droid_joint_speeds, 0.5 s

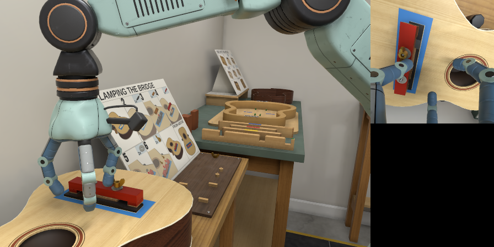R joints -28 33 62 -5 75 -46, 523 275 135, 0 0 -100, 26 96 0, 74, tips 0 -44 147, 40 23 147, -40 23 147. Torso joints 154. Base. Camera 225 628 354, 33 -91 -24, -94 -35 2

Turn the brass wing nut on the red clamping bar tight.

[-0.03, -0.20, 0.36, -0.01, -0.16, 0.04, 0.47, 0.000, -0.003, 0.000, 0.000, 0.000, 0.000, 0.000, 0.000, 0.000, 0.000, 0.000, 0.000, 0.000]
